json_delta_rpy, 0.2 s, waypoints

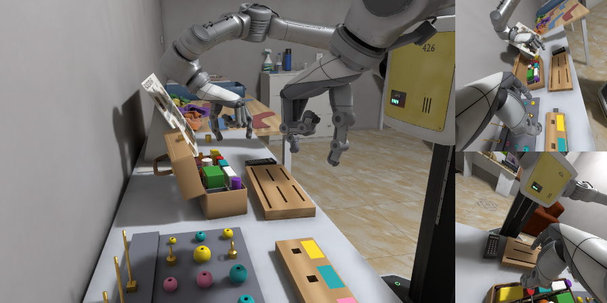R 567 -88 132, -12 -2 -99, -92 37 11, 40, tips 12 13 134, 16 91 136, 6 47 80, -11 43 71. L 505 289 202, 0 0 -100, -50 87 0, 38, tips 13 -14 134, 16 -88 136, 7 -47 80, -11 -44 71. Base. Camera 698 730 354, -13 -94 -31, -99 15 -3

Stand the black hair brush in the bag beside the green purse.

{"right": {"position": {"x": -24.2, "y": -17.8, "z": -3.6}, "rotation": {"roll": -1.9, "pitch": 2.3, "yaw": -12.0}, "grip": 0.34, "thumb": {"thumb_x": 1.0, "thumb_y": 3.0, "thumb_z": 0.0}, "index": {"index_x": 0.0, "index_y": -4.0, "index_z": 0.0}, "middle": {"middle_x": 0.0, "middle_y": 0.0, "middle_z": -0.1}}, "left": {"position": {"x": 0.1, "y": -0.2, "z": 0.0}, "rotation": {"roll": 0.1, "pitch": 0.0, "yaw": 0.0}, "thumb": {"thumb_x": -0.4, "thumb_y": 0.5, "thumb_z": 0.0}, "index": {"index_x": 0.0, "index_y": -0.1, "index_z": 0.0}, "middle": {"middle_x": 0.0, "middle_y": 0.0, "middle_z": 0.1}, "ring": {"ring_x": 0.0, "ring_y": 0.0, "ring_z": 0.1}}, "base": {"forward": 0.0, "left": 0.1, "turn_left": 0.0}}
